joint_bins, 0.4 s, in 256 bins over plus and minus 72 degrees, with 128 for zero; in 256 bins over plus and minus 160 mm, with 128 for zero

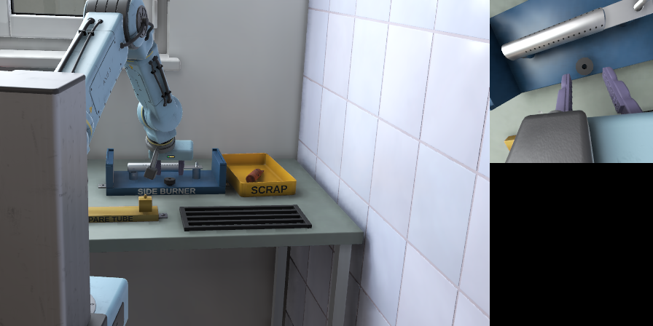R joints 7 52 -2 86 31 18 -52, 740 -72 65, 50 6 -86, 13 -99 1, 43. Torso joints 493. Base. Camera -752 -306 527, 96 2 -28, 3 -100 5

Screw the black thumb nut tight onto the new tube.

129 129 129 128 128 127 128 152 128 128 128 128
